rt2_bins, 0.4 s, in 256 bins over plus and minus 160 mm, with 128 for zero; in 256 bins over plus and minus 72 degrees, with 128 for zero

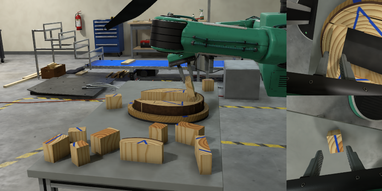R 378 -358 106, 1 0 -100, -43 90 0, 51. L 431 35 141, -27 -4 -96, 95 13 -27, 24. Camera 244 1321 441, 28 -92 -27, -96 -28 -3

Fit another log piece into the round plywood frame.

0 128 128 128 128 128 128 138 128 123 128 128 129 124 255
